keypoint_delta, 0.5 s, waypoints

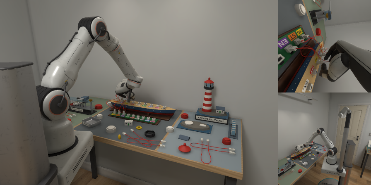R -91 443 1343, 26 69 67, -89 -9 44, 7, tips 24 47 155, 25 88 157, 9 62 105, -14 57 94, -31 55 85. Base. Camera 534, -1 29 96, 100 2 0

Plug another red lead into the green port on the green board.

R497472494498494506508495501t501503499i501496499m500500500r500501500l500501500 B500500500
